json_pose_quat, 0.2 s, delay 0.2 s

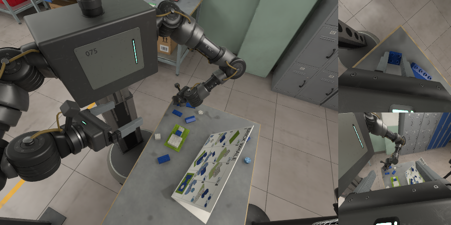R 338 -80 1328, -19 93 -31, 94 26 22, 110. L 104 351 818, -40 19 -90, 42 91 0, 31. Base. Camera 620 -146 1715, -45 36 -82, 60 80 3
{"right": {"position": [0.338, -0.080, 1.328], "rotation": [0.406, -0.437, -0.683, -0.422], "gripper": 0.110}, "left": {"position": [0.104, 0.351, 0.818], "rotation": [0.220, -0.211, -0.951, -0.050], "gripper": 0.031}, "base": [0.000, 0.000, 0.000]}

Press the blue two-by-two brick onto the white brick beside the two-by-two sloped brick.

{"left": {"position": [0.103, 0.351, 0.822], "gripper": 0.000}}
